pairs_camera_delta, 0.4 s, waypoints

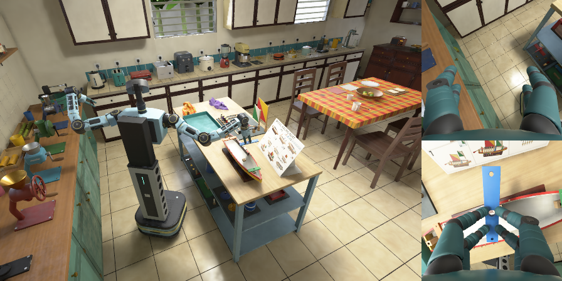R 284 5 1704, 26 72 64, 4 65 -76, 9, tips 19 -12 129, 19 13 130, -19 13 130, -19 -12 130. L -1072 -321 1914, 3 28 96, 99 11 -6, 112, tips 19 66 131, 19 -66 131, -19 -66 131, -19 66 131. Base. Camera 1202, -2 -82 -57

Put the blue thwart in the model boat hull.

R: position x=-26 y=+69 z=-17 rotation rx=-7.8 ry=-18.1 rz=+0.3 grip=-9 thumb thumb_x=+0 thumb_y=+9 thumb_z=-4 index index_x=+0 index_y=-17 index_z=-8 middle middle_x=+0 middle_y=-16 middle_z=-7 ring ring_x=+0 ring_y=+17 ring_z=-8 | L: position x=+0 y=+0 z=+0 | base forward=+0 left=+0 turn_left=+0.0
